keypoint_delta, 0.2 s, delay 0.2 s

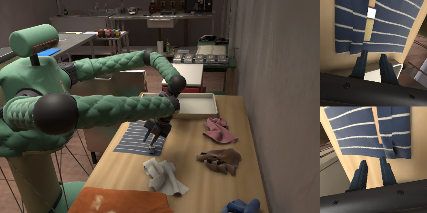R -82 677 981, -48 87 9, 86 49 -17, 25. L -34 676 1230, -48 87 9, -86 -49 16, 25. Base. Camera 746, -2 46 89, 100 4 0

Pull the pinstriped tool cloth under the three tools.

R568530477465461506446472510 L571531494465460508446471512
